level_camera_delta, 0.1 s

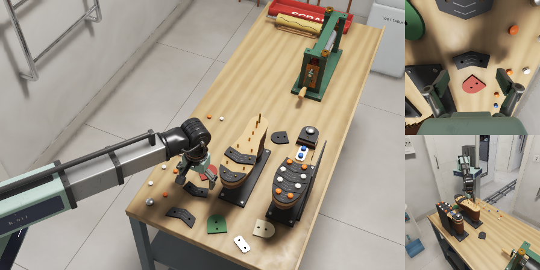R -30 1171 831, 0 100 1, -89 0 45, 94. Base. Camera 1210, -1 75 66, 100 1 0

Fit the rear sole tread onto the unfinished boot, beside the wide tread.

R500506500500498500500 B500500500
